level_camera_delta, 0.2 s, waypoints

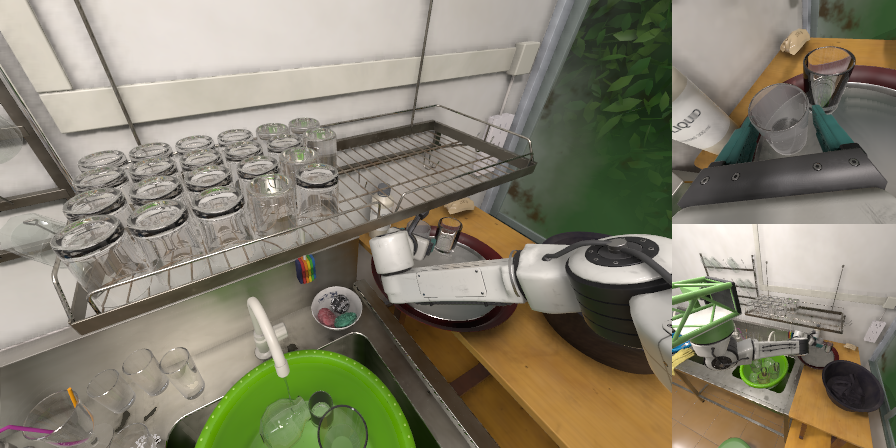R 214 507 586, 47 49 74, 84 -1 -53, 76. Base. Head -15 38. Camera 1010, 0 62 79, 100 0 0

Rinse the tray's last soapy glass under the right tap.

R500500500501500501462 B500500500 E497499
